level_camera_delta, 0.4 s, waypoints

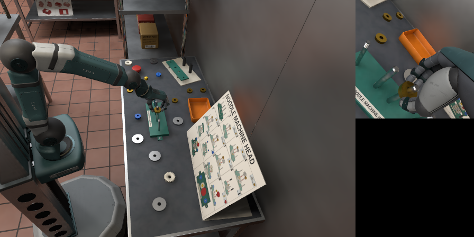R -41 781 777, 0 100 0, 93 0 37, 27, tips 15 25 124, 24 67 125, 6 67 125. Base. Camera 883, 5 73 68, 100 -7 0

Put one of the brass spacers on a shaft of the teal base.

R500562499500500500485t501515496i499492498m500493498
